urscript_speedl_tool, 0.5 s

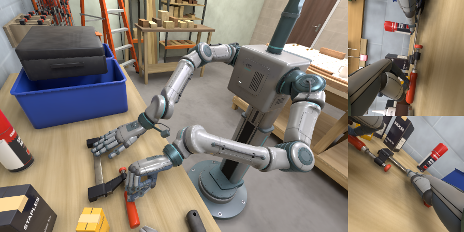R -137 491 386, -19 98 -9, -89 -21 -40, 27, tips 55 104 75, 27 141 91, 4 150 97, -18 142 92, -40 120 81. L -65 441 203, -24 68 -69, 94 33 -1, 0, tips 15 -49 115, 17 -57 120, 6 -33 73, -8 -28 66, -17 -31 57. Camera 470, 6 61 79, 100 -9 0

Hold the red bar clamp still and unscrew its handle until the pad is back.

speedl(in_tool([0.000, 0.000, 0.000, 0.00, 0.00, 0.00]), a=5) # right
rq_move(190) # right
set_thumb([0.000, 0.000, 0.000]) # right
set_index([0.000, 0.000, 0.000]) # right
set_middle([0.002, 0.000, -0.001]) # right
set_ring([0.000, 0.000, 0.000]) # right
set_little([0.000, 0.000, 0.000]) # right
speedl(in_tool([-0.010, -0.005, 0.005, -0.71, 0.33, 0.48]), a=5) # left
rq_move(255) # left
set_thumb([-0.004, 0.021, 0.016]) # left
set_index([-0.007, -0.028, 0.016]) # left
set_middle([0.000, -0.003, 0.013]) # left
set_ring([0.000, -0.003, 0.010]) # left
set_little([0.000, -0.001, 0.013]) # left
